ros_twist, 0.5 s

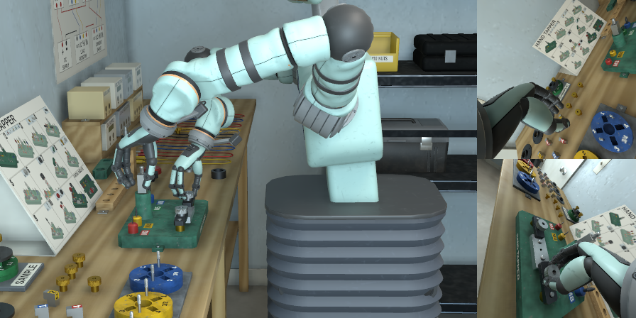R 361 35 65, -1 0 -100, 73 68 0, 19, tips 14 24 104, 22 55 105, 7 56 105. L 397 452 217, 0 0 -100, -94 34 0, 19, tips 13 -23 105, 20 -55 105, 5 -55 105. Base. Camera 134 1800 617, 6 -96 -26, -100 -6 -1

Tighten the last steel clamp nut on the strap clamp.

right_twist: {linear: {x: 0.004, y: -0.006, z: -0.001}, angular: {x: -0.01, y: -0.01, z: -0.16}}
right_gripper: {position: 0.004}
right_thumb: {thumb_x: 0.000, thumb_y: 0.000, thumb_z: 0.000}
right_index: {index_x: 0.000, index_y: 0.000, index_z: 0.000}
right_middle: {middle_x: 0.000, middle_y: 0.000, middle_z: 0.000}
left_twist: {linear: {x: -0.001, y: 0.001, z: 0.000}, angular: {x: 0.00, y: 0.00, z: 0.00}}
left_gripper: {position: 0.019}
left_thumb: {thumb_x: 0.000, thumb_y: 0.000, thumb_z: 0.000}
left_index: {index_x: 0.000, index_y: 0.000, index_z: 0.000}
left_middle: {middle_x: 0.000, middle_y: 0.000, middle_z: 0.000}
cmd_vel: {linear: {x: 0.000, y: 0.000}, angular: {z: 0.000}}
